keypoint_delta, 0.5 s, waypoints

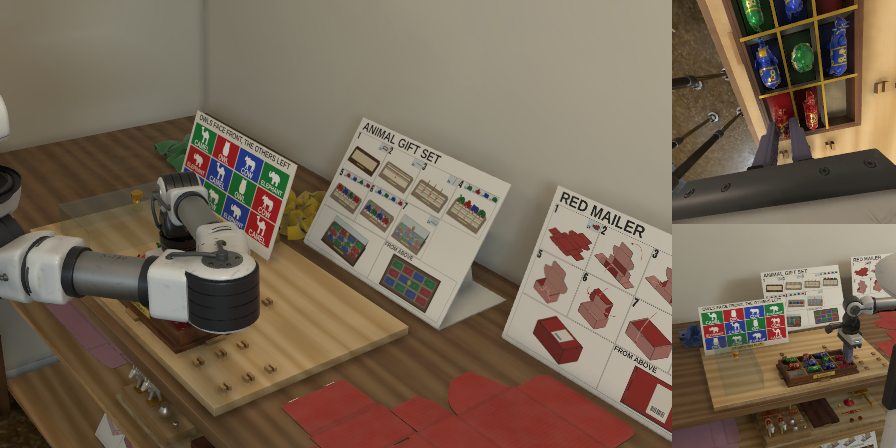R -222 837 1326, 0 100 0, 78 0 62, 16. Base. Camera 913, 2 44 90, 100 -5 0

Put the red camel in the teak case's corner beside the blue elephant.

R500510500488500490512500509
